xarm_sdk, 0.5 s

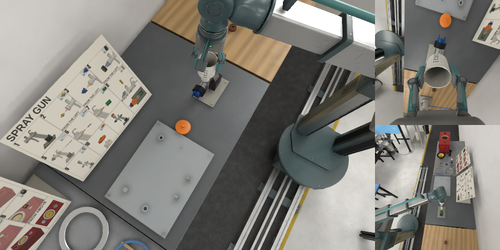R 293 -677 280, 0 0 -100, 26 -96 0, 53. Base. Camera 653 -533 856, -27 -16 -95, -51 86 0
arm.set_servo_cartesian([292.6, -677.5, 280.1, 180.0, 0.0, 15.3])
arm.set_gripper_position(466)
base.move(0.0, 0.0, 0.0)

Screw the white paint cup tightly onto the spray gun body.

arm.set_servo_cartesian([293.9, -677.5, 280.1, 180.0, 0.1, -33.2])
arm.set_gripper_position(385)
base.move(0.2, 0.0, 0.0)
